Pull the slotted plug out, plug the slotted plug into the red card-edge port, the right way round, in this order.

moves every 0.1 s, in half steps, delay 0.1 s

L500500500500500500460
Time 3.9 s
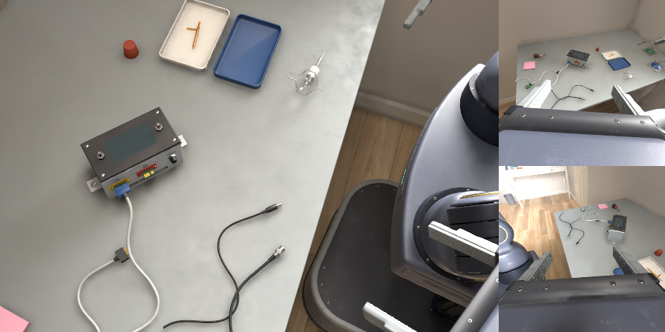C565 R555664394446543427419496558110e655604425 L547642287434549557567503574110e650619298

L491506504500500500460
L477516507500502500460
L461528512500504500500
L447538515500506500460
L435546520501506498460
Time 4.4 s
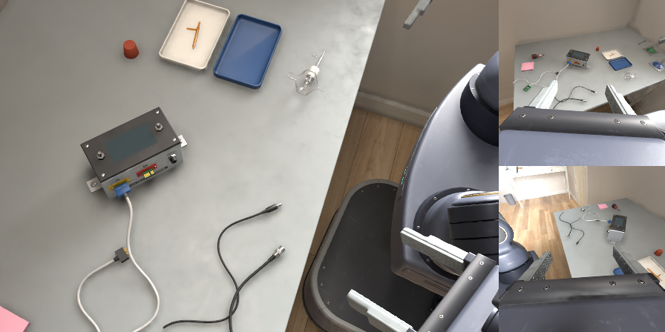C565 R555664394446543427419496558110e655604425 L541646289435549558568503573079e647617295

L426554524501506498470
L422558526500508500500
L418562529500508500500
L421560528500506500500
L423560529500506500500
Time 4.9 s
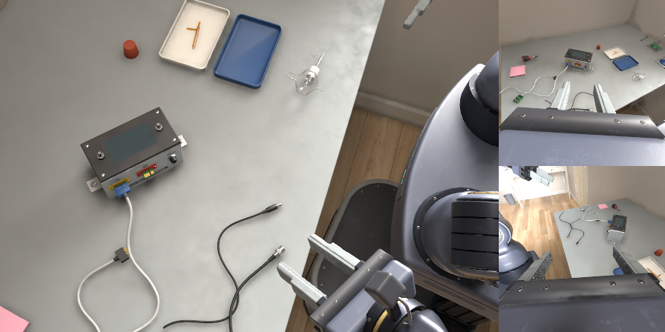C565 R555664394446543427419496558110e655604425 L520662296441549564574502567041e628609283

L423560529500508500500
L419562532500508500500
L421562533500506500500
L423562534500506500500
L424562535500508500500
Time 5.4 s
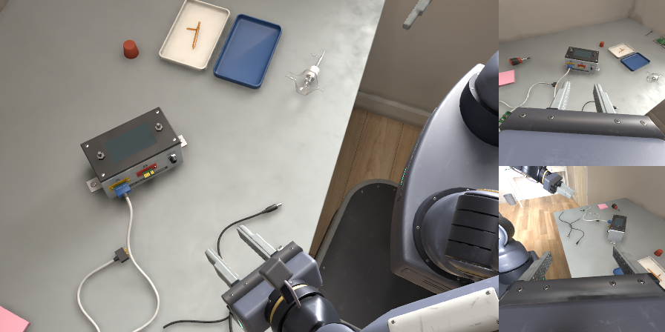C565 R555664394446543427419496558110e655604425 L499679304446550568579501562041e595604280

L426562536500508500500
L428562537500506500500
L430564540500506500500
L436562542500508500500
L440560544500508500500
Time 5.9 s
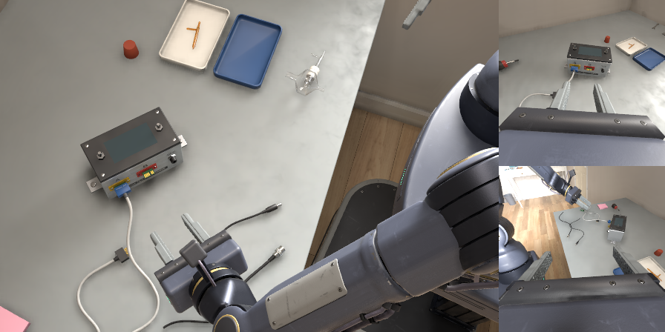C565 R554664394446543427419496558110e655604425 L477698316453551572584500555041e554611293

L448554541
L459546539
L470534531
L479526527
L488516516
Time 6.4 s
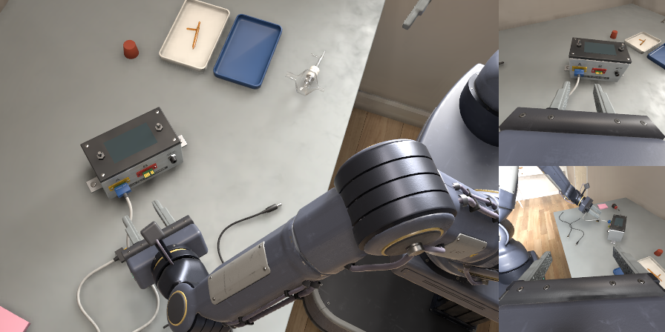C565 R554664394446543427419496558110e655604425 L466710325454550573585500553041e541619298

hold
hold
hold
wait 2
L504496500
hold
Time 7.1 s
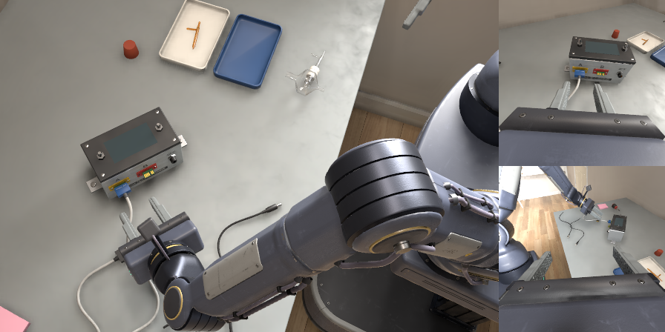C565 R554664394446543427419496558110e655604425 L465711326454550573585500553041e539621299

hold
L500500500
L492508507
L484518516502502501500
L479526525
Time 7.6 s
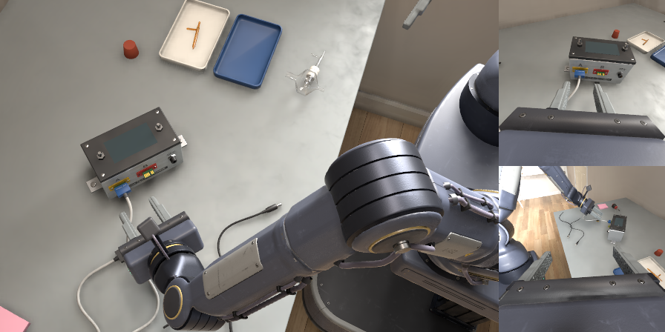C565 R555664394446543427419496558110e655604425 L464712327454550573585500553041e538621299

L476530530500502500500
L478526529
L483520525
L490512517
L495506513
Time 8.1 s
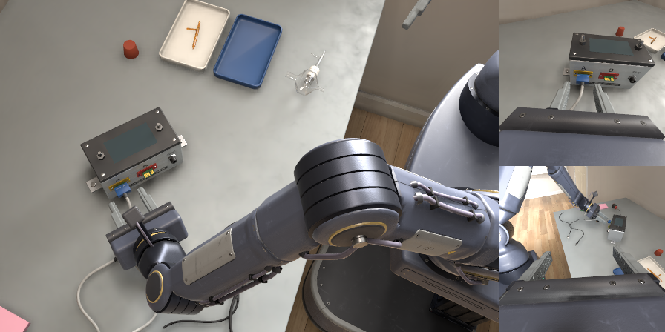C565 R554664394446543427419496558110e655604425 L458719334455550574586500552041e531628303

L498502508e496506511
L501500503e497502510
hold
hold
L503498499500500500460
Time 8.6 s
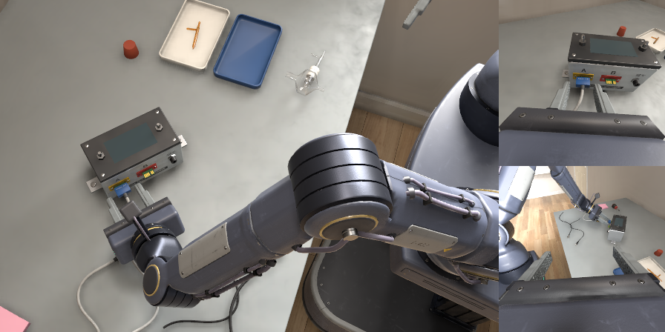C565 R555664394446543427419496558110e655603425 L457720336455550574585500552041e530629305

L502498501500500500460
L502498501500500500460
hold
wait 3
L501498498500500500471
L501498498
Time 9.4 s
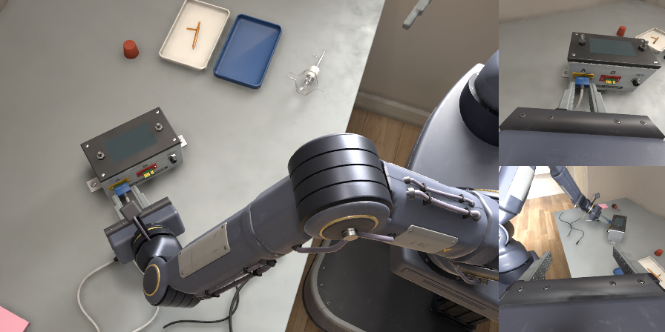C565 R555664394446543427419496558110e655603425 L457720336455550574586500552023e530629305

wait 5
L504498493
L507498488
L511498481
L516498477
L521498480
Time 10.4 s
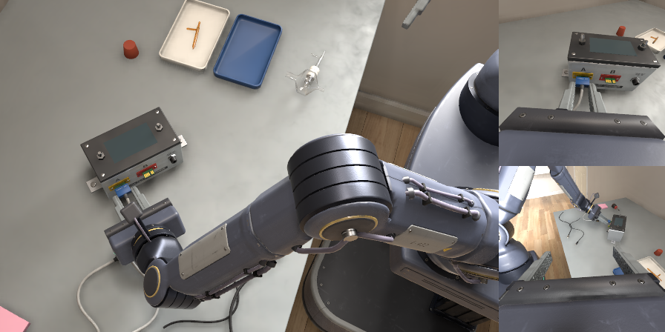C565 R554664395446543427419496558110e655604425 L457720335455550574586500552023e530629304

L523498493
L526500503
L531498511
L535498516
L535498520
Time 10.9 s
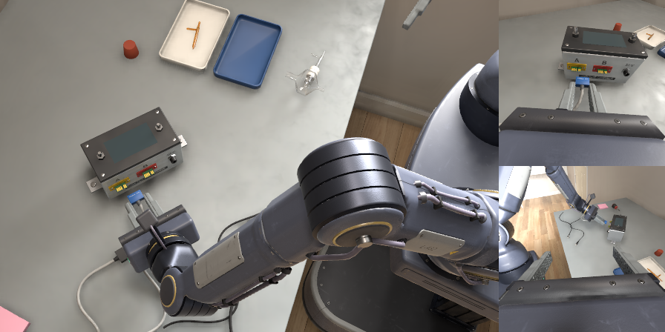C565 R554664394446543427419496558110e655603425 L464720333455550574585500552023e533626302

L529498522
L521498519
L513498517
L506498513
L501498510
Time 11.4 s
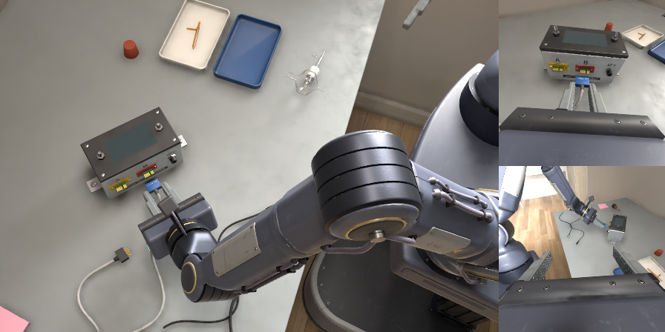C565 R555664394446543427419496558110e655603425 L470720339455550574585500552023e535623303

L498498508
hold
hold
L502498501
hold
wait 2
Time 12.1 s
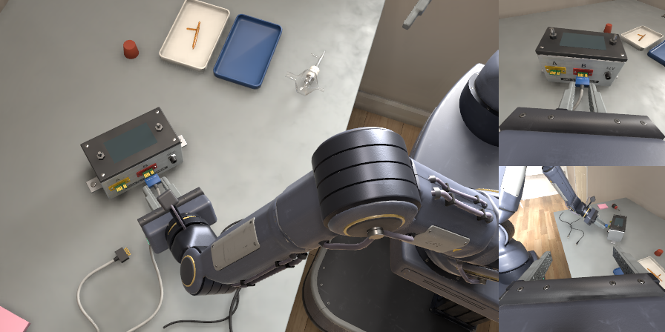C565 R555664394446543427419496558110e655603425 L470720341455550574585500552023e535623304

hold
L501500503
L500500504
L499498506
L499498506
L498498508
hold
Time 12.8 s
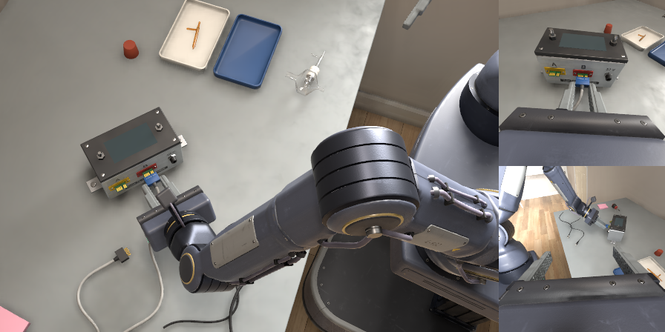C565 R555664394446543427419496558110e655603425 L469720341455550574585500552023e535624304

hold
L499498506
L495498509
L495498513
L494498515
L493498517
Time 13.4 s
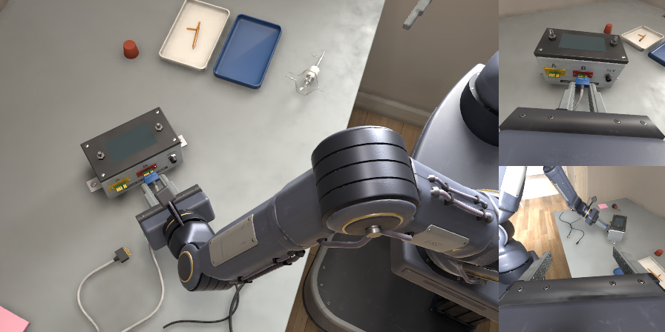C565 R555664394446543427419496558110e655603425 L469720342455551574585500552023e535624305

L491498516
hold
L499498506
L501498503
hold
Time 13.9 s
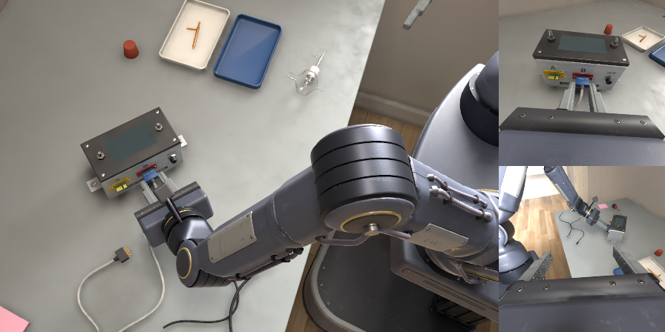C565 R555664394446543427419496558110e655603425 L468720343455551574585500552023e535624305

hold
L502498501
L504498498
L505498496
hold
hold
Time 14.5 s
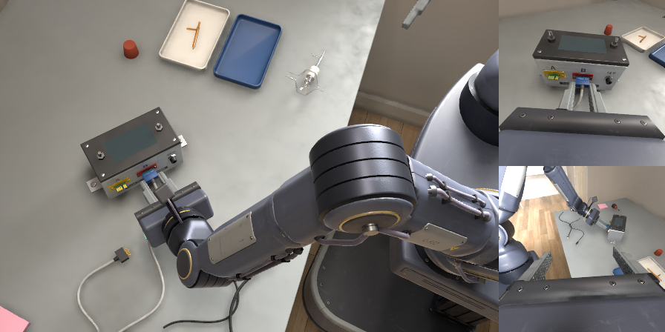C565 R554664394446543427419496558110e655603425 L468720343455550574585500552023e535624305

L503498499
hold
hold
hold
L503498499
hold
hold
hold
L503498499500500500519
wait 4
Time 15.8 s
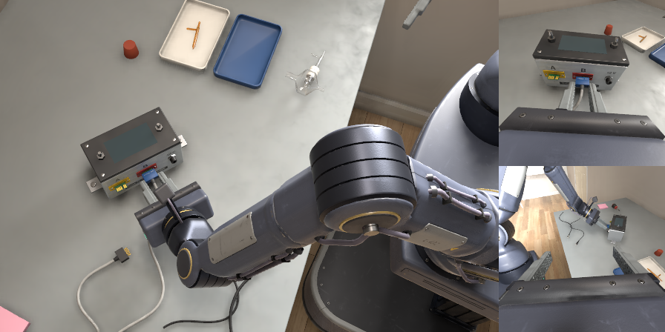C565 R555664394446543427419496558110e655603425 L468721343455550574585500552029e535624305

hold
L502498497
L507492488
L516484477
L521474468
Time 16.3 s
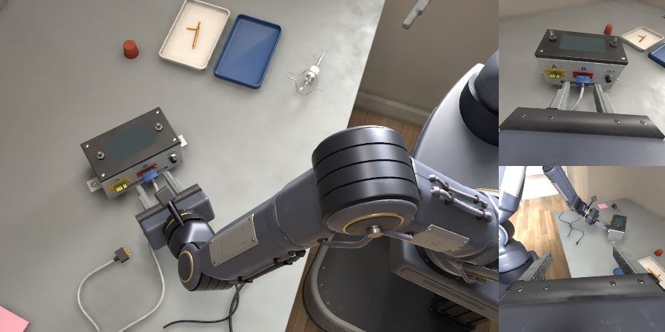C565 R554664394446543427419496558110e655603425 L469720341455550574585500552042e535623304

L524462463
L528452456
L529444454
L527444458
L523446465
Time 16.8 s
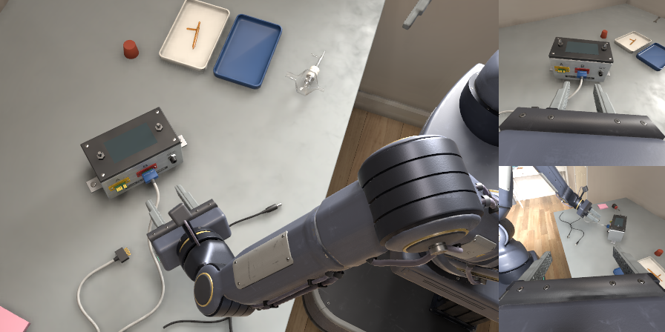C565 R555664394446543427419496558110e655603425 L476708330455550574585500552042e545615298

L518456473
L514466480
L508482491
hold
hold
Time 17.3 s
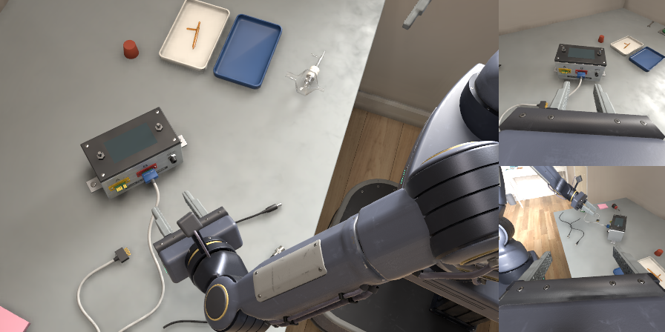C565 R554664394446543427419496558110e655603425 L479699325455550574585500552042e555610294

hold
hold
hold
hold
hold
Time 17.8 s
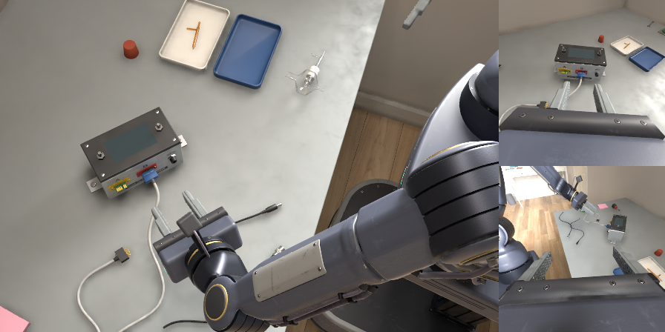C565 R555664394446543427419496558110e655603425 L479699325455550574585500552042e555610294

hold
hold
hold
hold
hold
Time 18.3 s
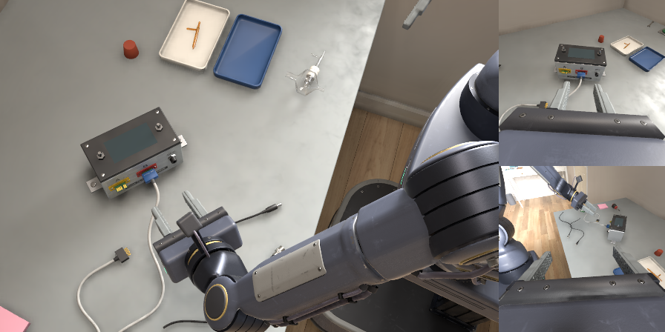C565 R554664394446543427419496558110e655603425 L479699325455550574585500552042e555610294

done
